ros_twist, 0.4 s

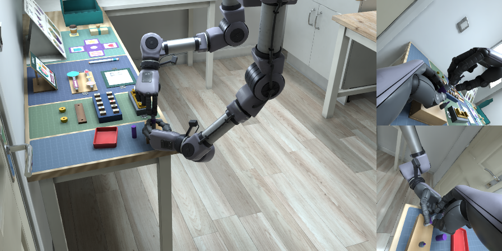R 295 -84 121, -1 0 -100, 28 96 -1, 13, tips 14 33 124, 22 61 126, 5 61 125, -12 42 56, -28 39 51. L 299 -77 75, 14 -99 0, -99 -14 0, 10, tips 15 -34 124, 21 -58 125, 5 -59 125, -12 -43 55, -28 -40 51. Base. Camera 444 1184 854, -18 -83 -53, -98 21 1

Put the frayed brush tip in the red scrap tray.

right_twist: {linear: {x: 0.004, y: 0.004, z: -0.002}, angular: {x: -0.01, y: 0.02, z: -1.76}}
right_gripper: {position: 0.012}
right_thumb: {thumb_x: 0.000, thumb_y: 0.000, thumb_z: 0.000}
right_index: {index_x: 0.000, index_y: 0.000, index_z: 0.000}
right_middle: {middle_x: 0.000, middle_y: 0.003, middle_z: -0.002}
right_ring: {ring_x: 0.000, ring_y: -0.001, ring_z: 0.013}
right_little: {little_x: 0.000, little_y: -0.001, little_z: 0.010}
left_twist: {linear: {x: 0.000, y: 0.000, z: 0.000}, angular: {x: 0.00, y: 0.00, z: 0.00}}
left_gripper: {position: 0.000}
left_thumb: {thumb_x: 0.000, thumb_y: 0.000, thumb_z: 0.000}
left_index: {index_x: 0.000, index_y: 0.000, index_z: 0.000}
left_middle: {middle_x: 0.000, middle_y: 0.000, middle_z: 0.000}
left_ring: {ring_x: 0.000, ring_y: 0.000, ring_z: 0.000}
left_little: {little_x: 0.000, little_y: 0.000, little_z: 0.000}
cmd_vel: {linear: {x: 0.000, y: 0.000}, angular: {z: 0.000}}
